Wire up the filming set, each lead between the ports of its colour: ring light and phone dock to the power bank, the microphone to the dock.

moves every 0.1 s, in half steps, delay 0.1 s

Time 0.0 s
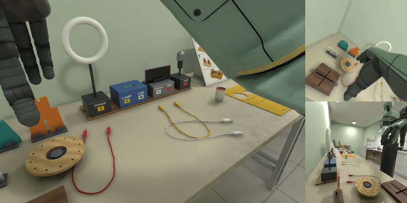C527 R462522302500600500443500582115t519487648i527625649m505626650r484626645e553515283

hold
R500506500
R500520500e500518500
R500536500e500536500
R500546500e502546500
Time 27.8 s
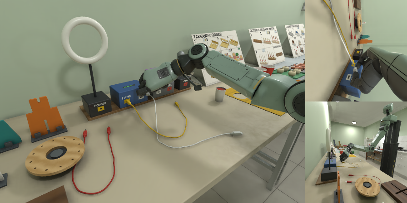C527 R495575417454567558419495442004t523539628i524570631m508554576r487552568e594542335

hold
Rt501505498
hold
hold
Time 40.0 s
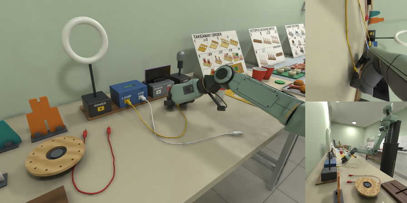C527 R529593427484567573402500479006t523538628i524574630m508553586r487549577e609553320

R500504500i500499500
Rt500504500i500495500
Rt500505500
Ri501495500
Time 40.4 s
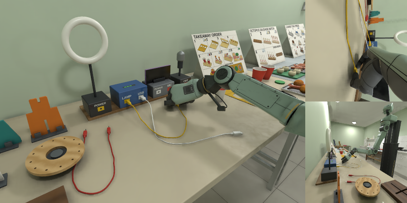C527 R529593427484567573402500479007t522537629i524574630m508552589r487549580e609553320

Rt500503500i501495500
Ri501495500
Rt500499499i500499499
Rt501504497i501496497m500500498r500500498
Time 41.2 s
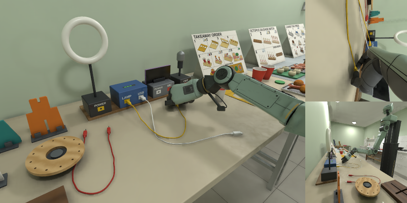C527 R529593427484567573402500479000t522542628i525569629m508553586r487549576e609553320

Ri502490496m500500496r500500497
Rm500500496r500501497
hold
R500500500m500500496r500501497
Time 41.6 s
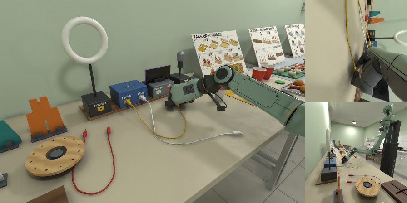C527 R529593427484567573402500479000t522543628i525569630m508553580r487549572e609553320

R494478497
R485450494500496500500t502508496i501492496m500501497r500501497
R455432479501490504500t501505498i500495498m500501498
R427432462501484506500i500496498r500501498
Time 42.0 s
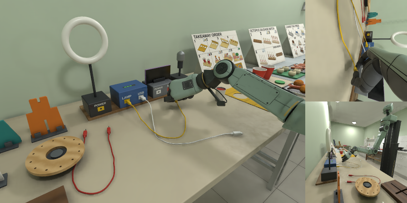C527 R527585426482566573403499477000t522542628i525568630m508553576r487550568e608553320

R406448453499480506500t502504498r500501499
R394466451499478506500
R389482450497480504500
R387492449498480502500t501505498i501495498
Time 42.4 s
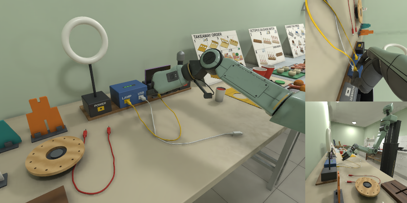C527 R505576415469566569407495463000t523542628i524568630m508554576r487552567e602551322

R387498447498480502500t501507497i501494497
R387502447498482500500t501508497i501493497
R389502448500482500500t501509496i501492496
R395502447500484500500t502510495i502491495
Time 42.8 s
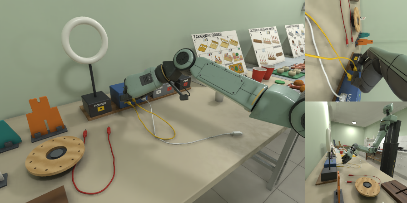C527 R479575403461567563413495451000t523542628i524568630m508554576r487552567e590545325

R411502451498486500500
R427500460500490502500t502511495i502490495
R448500471500492502500
R467500480
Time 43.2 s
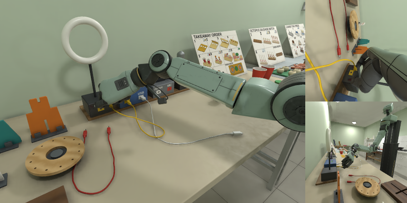C527 R462576394456567560417495444000t523542628i525568630m508554576r487552567e578539326

R485500492
R496500497500498500500t501508497i501493497
Rt501505498i501495498
hold
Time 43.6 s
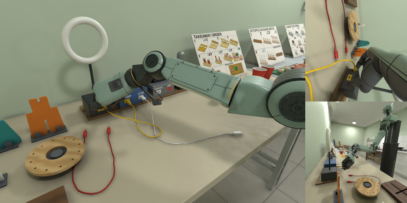C527 R458576391454567558419495442000t523542628i525568631m508554576r487552567e575537326

hold
hold
hold
R499512504
R497524508
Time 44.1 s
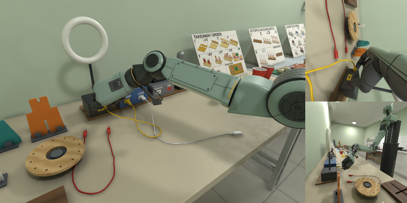C527 R458576391454567558419495442000t523542629i525568631m508554576r487552567e575537326

R494530509498500502500
R494528509
R496522510
R494516511
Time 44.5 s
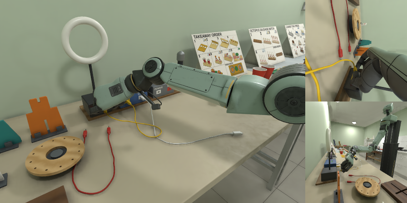C527 R457582393454567558419494442000t523542629i525568631m508554576r487552567e574535328

R492510513500500502500
R492504515
R492500515
R492500511
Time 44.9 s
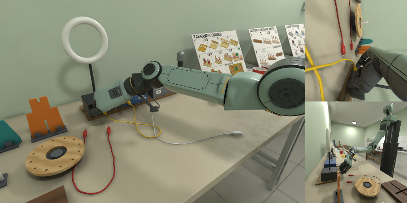C527 R455584396453567558419493442000t523542629i525568631m508554576r487552567e572532331

R494500509
R494498509
Rt501506498i501494497
Rt501507497i501493496
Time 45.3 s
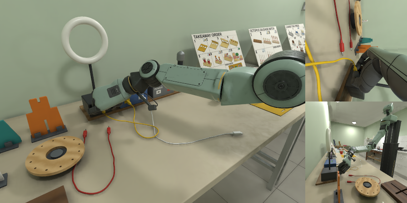C527 R453584397453567557419493442000t523542628i525568630m508554576r487552567e569530333

Rt501508497i501492496
Rt501510496i501491495
Rt502512495i502488494r500500501
R497500508t502516492i503485491
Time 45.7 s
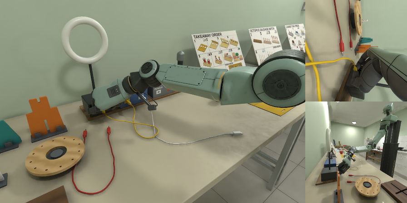C527 R453584397453567557419493442000t523542628i525568630m508554576r487552567e569530333

R494500511t502517492
R492500515
R489500517
R489502517
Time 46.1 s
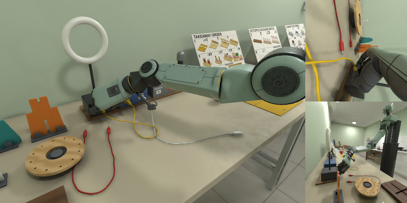C527 R453584398453567557419493442000t523542628i526568630m508554576r487552568e568528334

R490500515
R487500516
R487500518
hold
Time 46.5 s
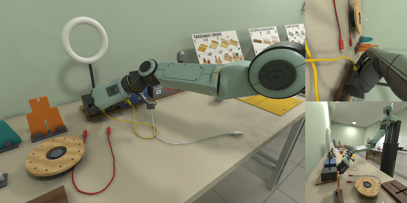C527 R452584399453567557419493441000t524542628i526568630m508554576r487552568e567526335

hold
R495500507
R497500504
R500500500
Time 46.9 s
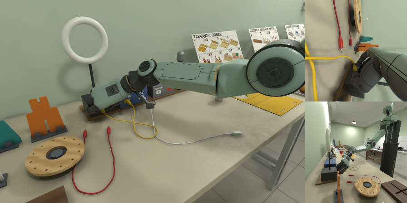C527 R452584400453567557419493442000t524542628i526568630m508554576r487552568e567525336

R502500498
hold
R500500498t500515492i502486492r500500499
Rt500510495i501489495m500501499
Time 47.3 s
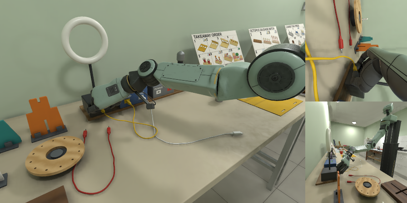C527 R452584400453567558419493442000t524543629i526568630m508554576r487552568e567527335

Rt499507496i499492496
Rt500508496i499492496
Rt501508496i501492496
Rm500500501
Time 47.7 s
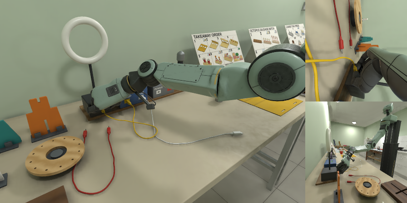C527 R452584399453567558419493442000t522542629i524568631m508555575r487552567e568527335

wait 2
R498498502t501504498i501496498
R497500504t500501500i500499500m500500499
Rt500499500i500501500
R500500502
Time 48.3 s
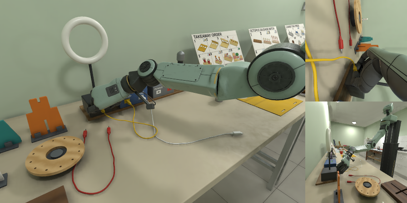C527 R452584399453567557419493442001t523542628i525568631m508555576r487552567e567526335

Rt500499500i500501500
Rt500499500i500501500
Rt499495501i499506500m500500501r500500501
Rt499492501i498509499m500499506r500498506
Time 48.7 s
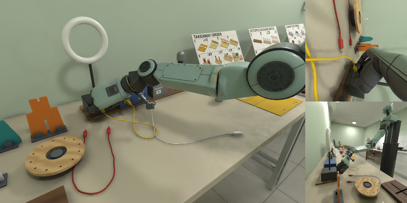C527 R452584400453567558419493442003t523540629i525570631m508555575r487552567e567526335

Rt499492501i499506500m500497509r500497508
R502502502t499494500m500498509r500497508
Rm500500507r500499506
Ri500499500m500501505r500500504
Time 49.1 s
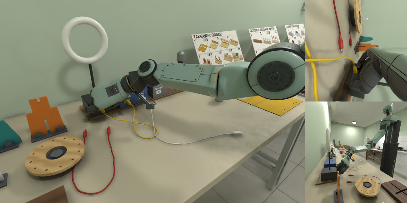C527 R452584399453567558419493442013t523533629i523578631m508552582r487549574e567526335

Rt500499500m500500504
Rt499500500r500500502
R503490496t499498500i499502500r500500501
R508474487
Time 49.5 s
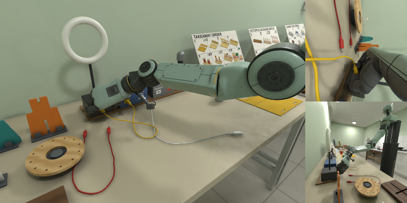C527 R452584400453567558419493442014t522532628i523577631m508552589r487548579e567526335

R519466481500504500500t500500501i500502500
R533466481498510500500t501503500
R541468482496514497500
R549474484496520497500
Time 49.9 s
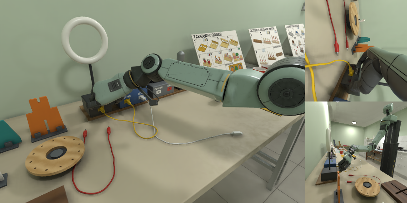C527 R456578397455567559417493445015t522532629i523579631m508552590r487548580e573534330

R561484485497528495500t500501500
R576490484497536495500
R586494481497544495500
R594498481497548493500
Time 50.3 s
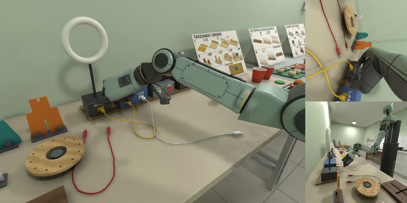C527 R470573394469570564408494462013t522534629i523579631m508552590r487548580e583544320

R602500482497552493500
R608502481499558494500
R613504480499562492500
R615504478499562492500
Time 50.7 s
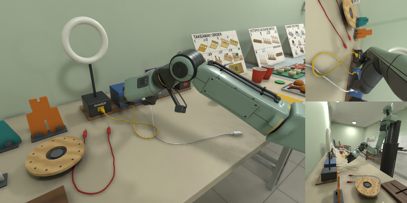C527 R491573390493573569400496494013t522534629i523579631m508552590r487548580e595553309

R617506478499564494500
R617508478501564494500
R617510478501564492500
R617510478501566492500
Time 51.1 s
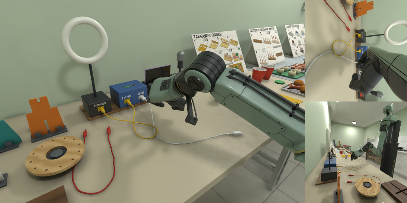C527 R521574385531573561411500545013t522534629i523579631m508552590r487548580e604556300

R617512476503566494500
R616516474503566494500
R616520474503564492500
R611524475503562492500
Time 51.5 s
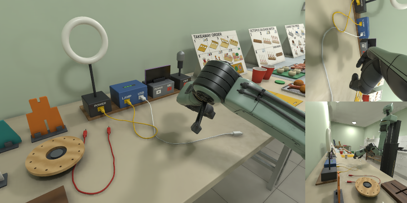C527 R548577379557571540442501582013t522534629i523579631m508552590r487548580e609558297

R601528478503556492500
R582530481501548492500
R561528485501536494500
R542520491501524496500
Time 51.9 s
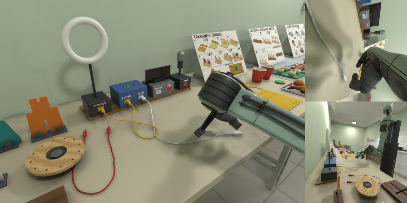C527 R569581374570569518476500597013t522534629i523579631m508552590r487548580e612558296

R525512494499514496500
hold
hold
hold
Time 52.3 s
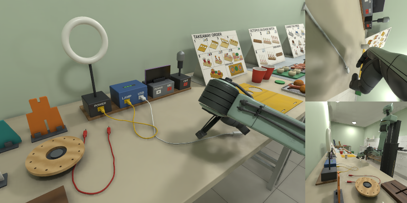C527 R577585372574567506492500600013t522534629i523579631m508552590r487548580e613559296

hold
R500516500t500501500i500499500
R500530498t500502499i500497499m500500499r500500499
R500532498t500501500i500498500m500501500r500501500
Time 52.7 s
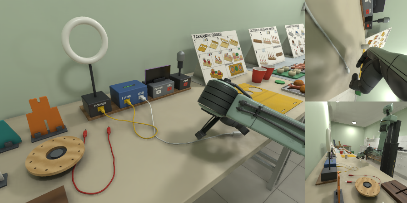C527 R577586372574567506492500600013t522534629i523579631m508552590r487548580e613559296

R500526498i500499500r500500501
R500520498t500503499i501496499m500500498r500500498
R500514500t500499500i500499500m499500500r500499500
Rt500500501m500500501
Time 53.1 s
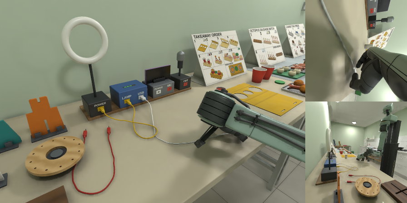C527 R577592371574567506492500600010t523536628i524576630m508553589r487548579e614559295

Rr500500501
Rt500501500i500499500
R500502500t500504500i501495500
Rt500505500
Ri500495500
